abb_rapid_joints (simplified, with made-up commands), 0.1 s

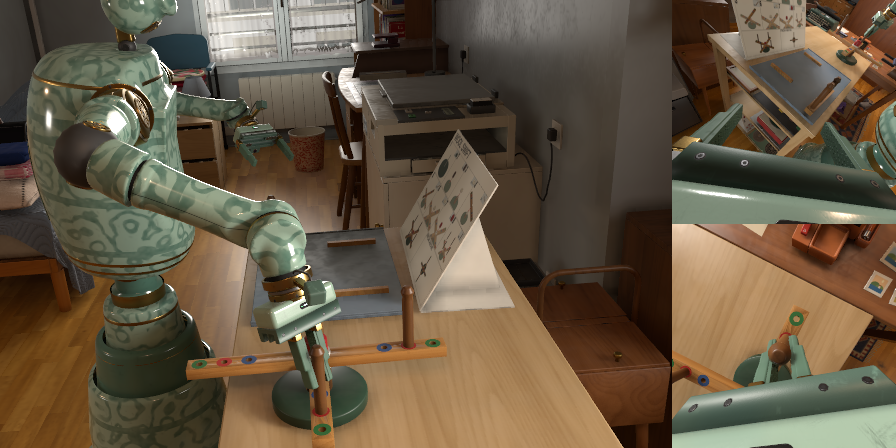R joints 23 97 -40 77 107 -63 -120, 368 -719 929, 19 -25 -95, -82 -57 -1, 16. L joints -42 65 30 122 138 -53 126, 355 307 947, 41 -78 -47, -85 -51 11, 110. Torso joints 324. Base. Camera 320 -1533 1486, 10 92 -38, 99 -13 -6
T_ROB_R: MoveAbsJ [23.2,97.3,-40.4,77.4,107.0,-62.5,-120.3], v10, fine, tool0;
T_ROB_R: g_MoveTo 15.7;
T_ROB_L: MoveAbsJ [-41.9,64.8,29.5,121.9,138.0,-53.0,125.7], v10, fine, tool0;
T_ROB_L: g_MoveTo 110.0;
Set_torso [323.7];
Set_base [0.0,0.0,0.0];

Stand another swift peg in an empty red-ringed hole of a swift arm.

T_ROB_R: MoveAbsJ [23.1,97.4,-40.5,77.7,106.9,-62.3,-120.1], v20, fine, tool0;
T_ROB_R: g_MoveTo 55.7;
Set_base [-0.1,0.0,0.0];
